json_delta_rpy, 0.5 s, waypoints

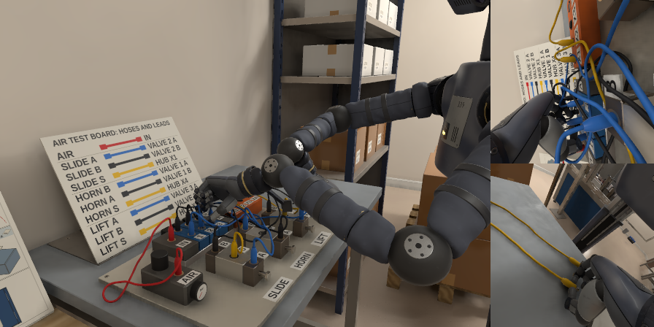R 408 -67 836, 0 -1 -100, -100 -5 0, 0, tips 17 36 105, 19 56 108, 6 45 62, -10 43 56, -22 42 51. L 702 198 914, 65 46 -61, -60 80 -4, 11, tips 17 -29 106, 17 -67 108, 6 -44 76, -10 -40 66, -21 -39 59. Base. Camera 449 938 1251, 18 -95 -25, -98 -19 0

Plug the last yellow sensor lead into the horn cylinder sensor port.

{"right": {"position": {"x": 0.5, "y": 0.2, "z": -1.4}, "rotation": {"roll": 0.1, "pitch": 0.0, "yaw": 0.0}, "thumb": {"thumb_x": 4.8, "thumb_y": 19.1, "thumb_z": -11.0}, "index": {"index_x": 5.1, "index_y": -19.0, "index_z": -14.9}, "middle": {"middle_x": 0.0, "middle_y": 0.0, "middle_z": -0.1}, "ring": {"ring_x": -0.1, "ring_y": 0.3, "ring_z": -0.3}, "little": {"little_x": 0.6, "little_y": -0.7, "little_z": 0.1}}, "left": {"position": {"x": 1.7, "y": -1.3, "z": -1.5}, "rotation": {"roll": -1.5, "pitch": 4.2, "yaw": -1.9}, "grip": 0.11, "thumb": {"thumb_x": 0.0, "thumb_y": -0.1, "thumb_z": 0.0}, "index": {"index_x": 0.0, "index_y": 1.7, "index_z": 0.0}, "middle": {"middle_x": 0.0, "middle_y": 0.3, "middle_z": -0.4}, "ring": {"ring_x": 0.0, "ring_y": 0.3, "ring_z": 0.0}, "little": {"little_x": 0.6, "little_y": -0.1, "little_z": -0.1}}}
